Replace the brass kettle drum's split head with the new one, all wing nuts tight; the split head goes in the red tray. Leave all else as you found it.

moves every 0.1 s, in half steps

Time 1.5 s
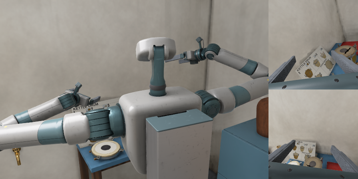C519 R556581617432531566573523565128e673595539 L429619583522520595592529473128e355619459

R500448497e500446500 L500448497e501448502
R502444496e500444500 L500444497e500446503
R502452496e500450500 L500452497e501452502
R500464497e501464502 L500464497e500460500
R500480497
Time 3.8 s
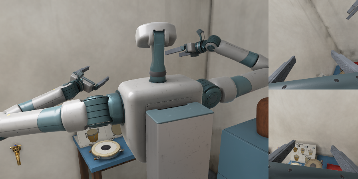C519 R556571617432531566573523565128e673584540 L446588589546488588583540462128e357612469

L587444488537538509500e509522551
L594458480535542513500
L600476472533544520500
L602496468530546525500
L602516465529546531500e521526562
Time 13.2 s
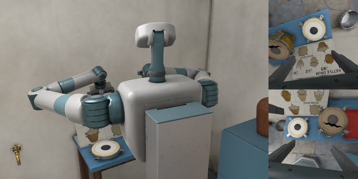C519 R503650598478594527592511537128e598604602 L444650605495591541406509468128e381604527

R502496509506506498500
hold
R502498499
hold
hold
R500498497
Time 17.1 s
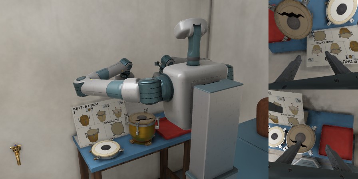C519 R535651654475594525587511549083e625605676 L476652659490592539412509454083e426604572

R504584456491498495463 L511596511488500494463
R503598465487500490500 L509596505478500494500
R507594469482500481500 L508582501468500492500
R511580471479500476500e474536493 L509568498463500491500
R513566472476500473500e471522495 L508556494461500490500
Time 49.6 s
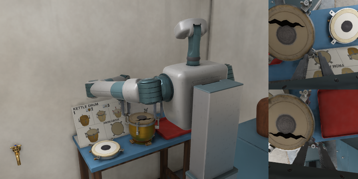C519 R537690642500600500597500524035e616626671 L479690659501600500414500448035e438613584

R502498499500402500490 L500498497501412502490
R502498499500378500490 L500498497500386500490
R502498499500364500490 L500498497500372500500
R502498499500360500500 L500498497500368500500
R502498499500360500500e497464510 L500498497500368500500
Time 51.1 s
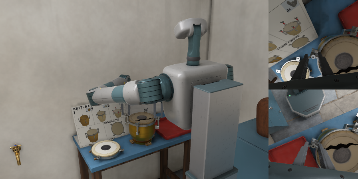C519 R537689641500600500400500496034e614608675 L479690659500600500598500517034e440624583

R502496499500360500500 L500498497500366500500
R502496499500360500500e492470503 L500498497500366500500
R502494499500384500500 L500496497500390500500
R500492497500428500500 L502492499500434500500
R500492497 L502490499500472500500
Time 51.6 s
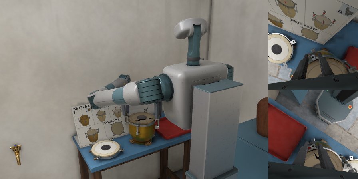C519 R537689642500600499442500419034e613603676 L479689659500600500551500586034e442629582

R500494497
hold
hold
hold
R500486497 L500488497
R506476501503502500500 L501480494501498502500
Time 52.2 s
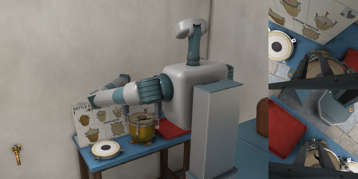C519 R537688642500600499445500417034e613602676 L479688659500600500548500588034e442628582

R524476511503508500500 L494476482501490502500
R549482527502514499500 L487480464500478500500
R580492544500520500500 L475490436500462500500
R600498556500526500500 L468500413500450500500
R613502564500528500500 L462520403498438501500
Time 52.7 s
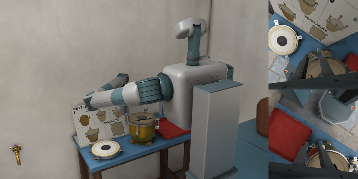C519 R549685648500600500436500423034e627600676 L475685650499600501531499595034e436629575

R616508564500530500500e632496480 L463540404497432500500
R609526562499532498500e621506476 L471568424497430500500
R599552555499534498500e601520474 L479590448499432498500
R575584543502534499500e567540478 L488608469500438500500
R552608531502532499500e533550484 L492612483500444500500
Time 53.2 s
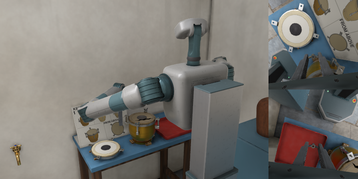C519 R571693661500600499420500441034e652603671 L469700636500600500481500598034e431640560

R531624517502528499500 L496614488500458500500
R519630508502522499500 L498614491501470502500
R510632503503514500500 L499614493501484502500
R506628501 L500608497
R502612499 L500590497
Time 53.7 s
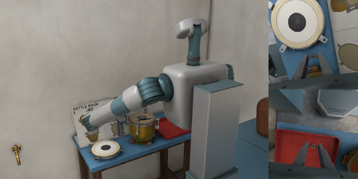C519 R575721664501600500412501453034e651617669 L469725634500600499460501592034e437652556

R502590499 L500568497
R500564497501500502500 L500548497
R500544497 L500534497
R500524497 L502520499
hold
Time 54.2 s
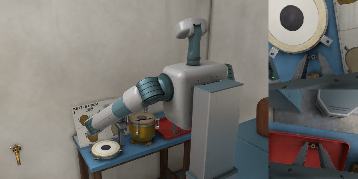C519 R575735664500600500411500454034e649625667 L469736634500600499460500592034e440656555

hold
hold
R500500497500500500512 L499498498500500500512
hold
hold
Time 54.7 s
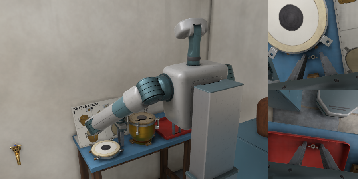C519 R575736664500600500411500454046e649626667 L469737634499600499460500592046e440657555

hold
R499496498 L500494497
R499484498 L500476497
R499468498500502500500 L500450497502500499500
R499444498500506500500 L502414499502502499500
R494424499498514501500e510460510 L503386498502512499500
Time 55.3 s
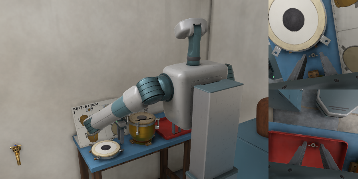C519 R575732664500600500411500455046e650623667 L469730634500600500460500592046e438654555

R488410501498530501500 L508378497500544500500
R481404505500548500500 L509384493500582500500
R471402505500568500500 L514402492499612498500
R465404507500582500500 L515416490499626498500
R462404507500590500500 L517428489497632500500
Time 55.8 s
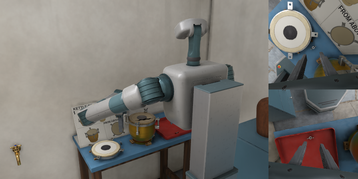C519 R571712665499600500400499491046e651615669 L471707633500600501518499598046e431641558

R462404507499592498500e473468514 L520430490500634500500
R461404508499592498500e471466515 L518430491500636500500
R459406509500594500500e468466515 L518430491499636498500
R455412510500596500500e463472514 L517430489497634500500
R450418511500596500500e453474514 L520432490497634500500
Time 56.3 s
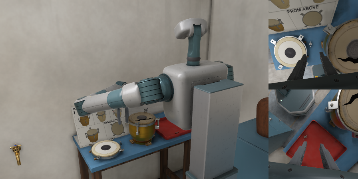C519 R562692667500600500418500557046e646609672 L475692632500600500593500537046e426629562

R440430514500598500500e443480514 L523436487500634500500
R431446516500598500500e430486514 L529446485499636498500
R418462519500598500500 L536458482499636498500
R410478522500598500500 L544470478499636498500
R404488524501596502500 L554482475500636500500
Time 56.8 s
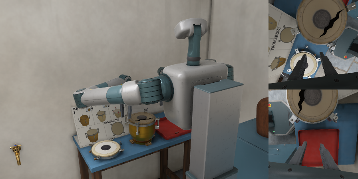C519 R547681672500600499477501597046e631606675 L481681629500600500581500441046e425619565

R402494524503594500500 L560492473500634500500
R402496524503594500500 L565496469500634500500
R403500522501594502500 L565498469499634498500
R406504523501594502500 L562504472499636498500e515484529
R416512520501592502500 L554512475497636500500
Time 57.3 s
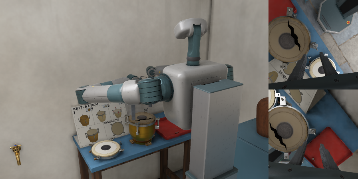C519 R525681677500600499546500589046e610608675 L494681623500600500493500400046e428616571

R438528515503588500500 L538530483498634501500
R462544510503578500500 L520546490500630500500
R482548504503564500500 L506550495500610500500
R494542499501546502500 L503542498500586500500
R499526498501528502500 L503524498500552500500
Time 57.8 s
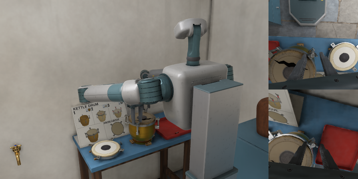C519 R516689680501600500586499552046e601614673 L499689621499600500418499442046e430617573

L503510498
hold
hold
hold
R503498498500500500460 L502498499500500500460
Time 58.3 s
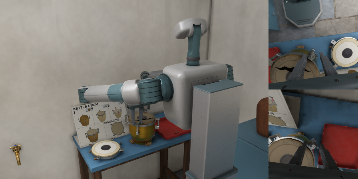C519 R516691679500600500588500547046e601615673 L499691621500600500413500452044e430617573

R504496499500498500460 L502498499500496500460
R504496499500486500460 L502498499500484500465
R503496498500466500490 L502498499500464500500
R503496498500434500490 L502498499500428500500
R503496498500406500490 L502498499500394500500
